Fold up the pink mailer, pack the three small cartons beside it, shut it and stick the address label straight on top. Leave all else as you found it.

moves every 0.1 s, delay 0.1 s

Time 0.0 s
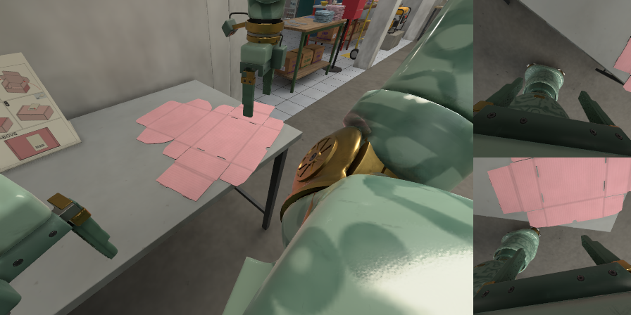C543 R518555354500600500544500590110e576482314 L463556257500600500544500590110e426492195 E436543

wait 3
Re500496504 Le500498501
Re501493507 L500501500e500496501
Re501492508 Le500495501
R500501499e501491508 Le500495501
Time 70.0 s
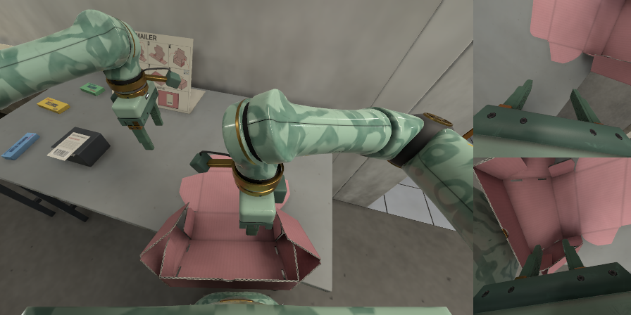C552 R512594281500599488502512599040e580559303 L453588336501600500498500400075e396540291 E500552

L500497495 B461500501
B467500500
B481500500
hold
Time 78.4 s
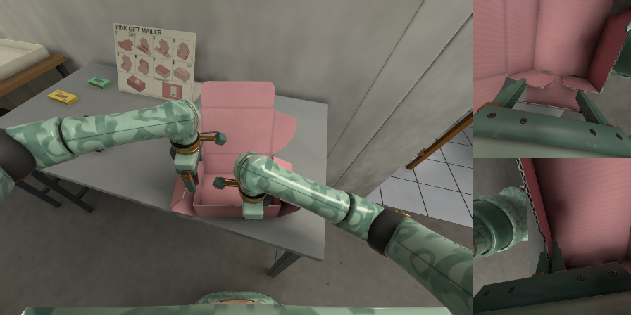C552 R515639302500600496500504600003e581597278 L475621329500600502494502400098e410560296 E500552

L500505494
L500506494499501500493
L500507494
L499507495498500501494
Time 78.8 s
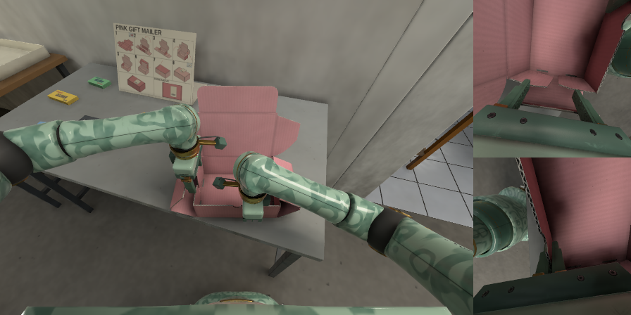C552 R515639302500600496500504600003e581597278 L475622327500600502493502400083e409561296 E500552

L499508496
L500508497499501500495
L500509497
L499509497
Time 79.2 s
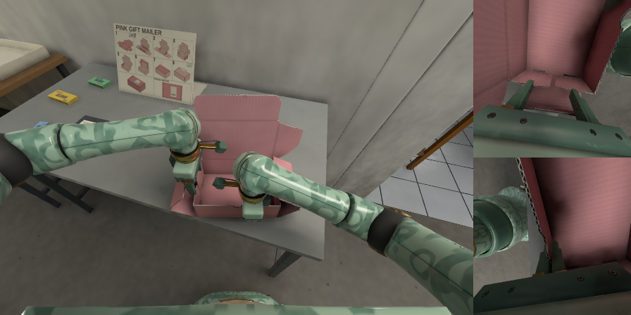C552 R515639302500600497500503600003e581597278 L475624325500600502492502400071e409561295 E500552

hold
L500509498
hold
hold
R500499500499500500533
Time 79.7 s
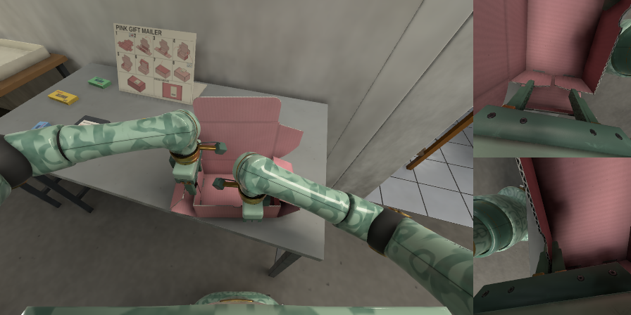C552 R515640302500600497500503600003e581597279 L475624325500600503492503400069e409562295 E500552

hold
hold
hold
R500486501 L499509499498500500500
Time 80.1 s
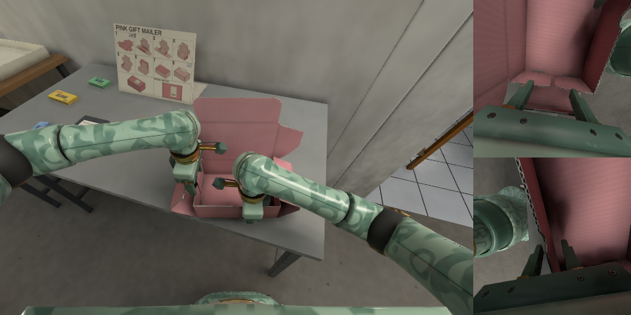C551 R515639302500600496500504600036e581597279 L475624325500600502492502400070e409562295 E500552

R500460501 L499508499497500500500
R502449502499503501534e509466531 L499508499497500501500
R506453505499510503500e513467525 L499508500
R510462508498517504500e518473516
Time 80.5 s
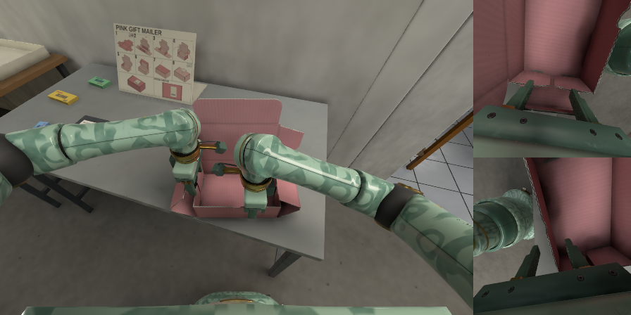C551 R516623303499600496504504600065e583588287 L475624324500600500492500400070e409561296 E500552

R513471510498523506500e522480506
R515478512498527507540e524487499
R517483514498527507500e524493495
R517489515498527507500e523497491
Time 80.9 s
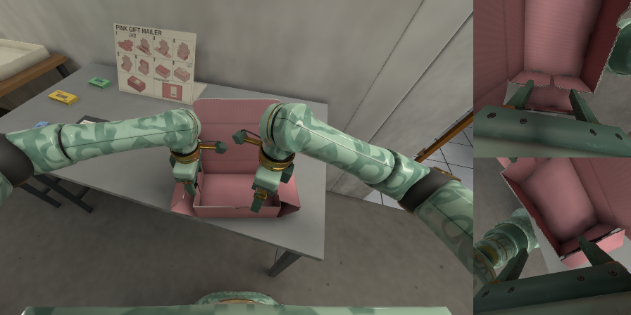C551 R522610308488599496539508592109e592579291 L475624324500600500492500400071e409561296 E500552

R516494514498528507500e521501488
R515498514498528507500
R515500515499527507500
R516500516499527507500
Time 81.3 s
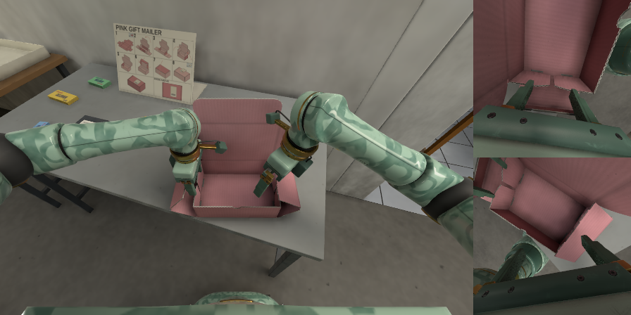C551 R529608314477597501573516567110e602579286 L475624324500600500492500400071e409561296 E500552

R516501515499527507500
R516501515499527507500e514506483
R516501516498527507500e512506484
R515503515498526507500e511505485
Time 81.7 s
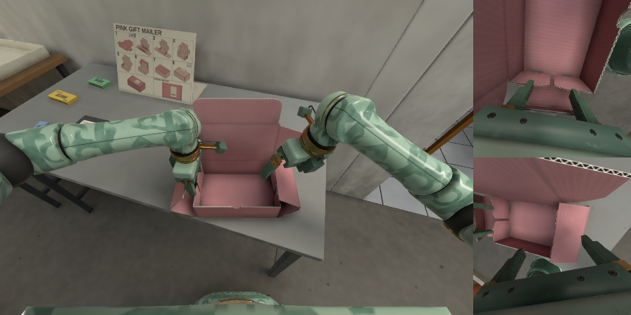C551 R536608320469594511591526531110e609580279 L475624324500600500492500400071e409561296 E500552

R514506514499525506500e509506485
R509515513501519505500
R504529511503509502500
R501528507503503500500
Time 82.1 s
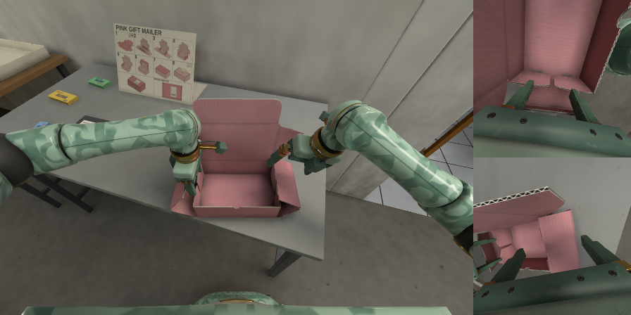C551 R541613326466592521594534500110e613584272 L475624324500600500492500400071e409561296 E500552

R500514503
R499503501
hold
hold
hold
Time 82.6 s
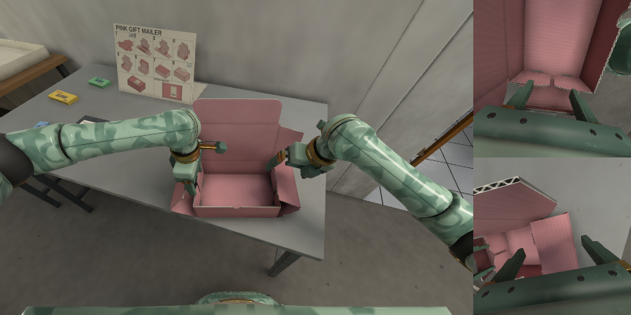C551 R541619327467591524594534500110e612588269 L475624324500600500492500400071e409561296 E500552

hold
R499501502
hold
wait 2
R499519503
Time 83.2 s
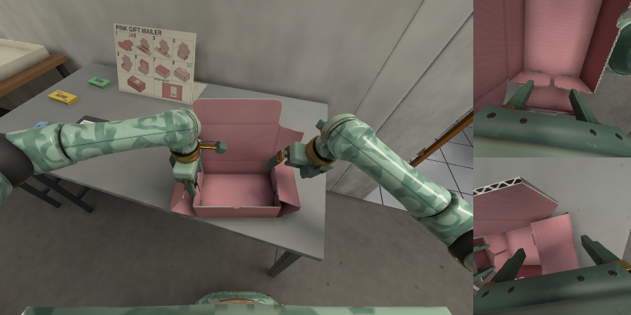C551 R541619328467591524594534500110e611588269 L475624324500600500492500400071e409561296 E500552

R496533505501501501500
R490517503502501503500 L499507501
R484494501503502506500
R479484501505502509500
